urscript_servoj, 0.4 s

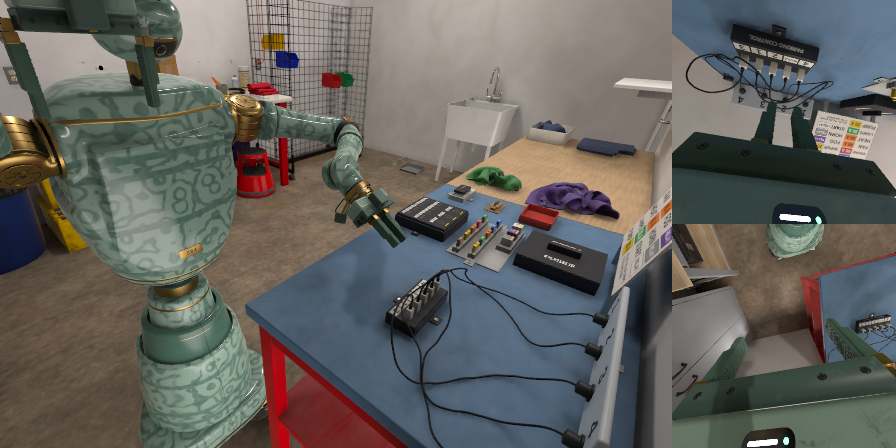R joints 151 33 -99 92 -97 139 -170, 379 -160 454, -1 0 -100, 0 100 0, 110. L joints 74 67 -79 124 41 -71 95, 564 295 140, 84 1 -54, -1 100 0, 22. Torso joints 317. Camera 882 -292 530, -57 66 -48, 74 67 4
servoj([2.6302, 0.5793, -1.7287, 1.6089, -1.6968, 2.4221, -2.9681]) # right
rq_move(0) # right
servoj([1.2838, 1.1670, -1.3778, 2.1664, 0.7105, -1.2463, 1.6567]) # left
rq_move(204) # left
set_torso([0.317])

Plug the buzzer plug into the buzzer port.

halt
